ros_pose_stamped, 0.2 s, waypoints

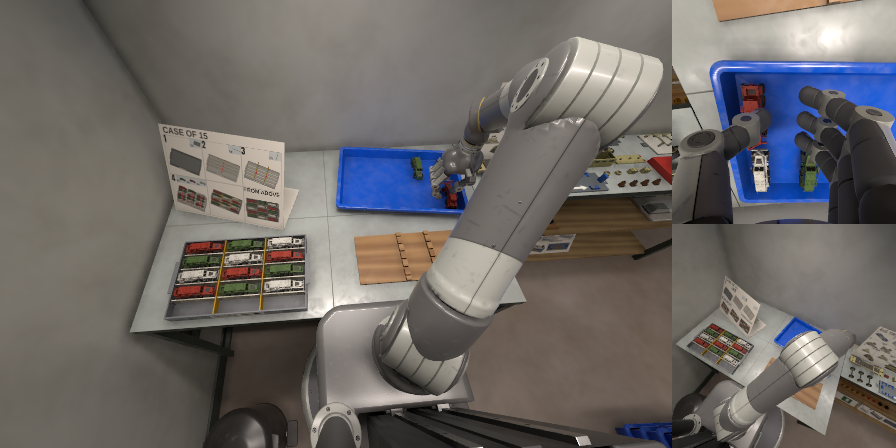R 553 -274 100, 0 2 -100, 18 98 2, 28, tips 0 -27 175, 30 24 178, 0 25 178, -30 25 178. Base. Head -5 57. Camera 9 151 770, 54 -4 -84, -8 -100 0
pose: {position: {x: 0.5533, y: -0.2737, z: 0.1001}, orientation: {x: -0.089, y: -0.996, z: -0.008, w: 0.003}}
gripper: {position: 0.0285}
thumb: {thumb_x: 0.0000, thumb_y: -0.0266, thumb_z: 0.1755}
index: {index_x: 0.0303, index_y: 0.0245, index_z: 0.1780}
middle: {middle_x: 0.0000, middle_y: 0.0252, middle_z: 0.1782}
ring: {ring_x: -0.0303, ring_y: 0.0253, ring_z: 0.1784}
base: {forward: 0.0000, left: 0.0000, turn_left: 0.000}
head: {pan: -0.080, tilt: 1.001}

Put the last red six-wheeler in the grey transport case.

pose: {position: {x: 0.5698, y: -0.3131, z: 0.0933}, orientation: {x: -0.072, y: -0.997, z: -0.004, w: -0.002}}
gripper: {position: 0.0286}
thumb: {thumb_x: 0.0000, thumb_y: -0.0261, thumb_z: 0.1755}
index: {index_x: 0.0303, index_y: 0.0241, index_z: 0.1779}
middle: {middle_x: 0.0000, middle_y: 0.0248, middle_z: 0.1781}
ring: {ring_x: -0.0303, ring_y: 0.0246, ring_z: 0.1784}
